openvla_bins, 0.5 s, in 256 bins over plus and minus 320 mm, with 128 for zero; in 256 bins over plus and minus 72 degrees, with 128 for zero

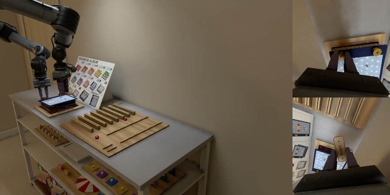R -454 -34 1302, 1 94 34, -25 33 -91, 30. L -631 -1 1462, 1 94 35, 90 -16 41, 22. Base. Camera 555, -1 -94 -34

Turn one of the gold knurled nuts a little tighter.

128 128 128 128 128 128 74 128 128 128 128 131 129 48 128 128 128
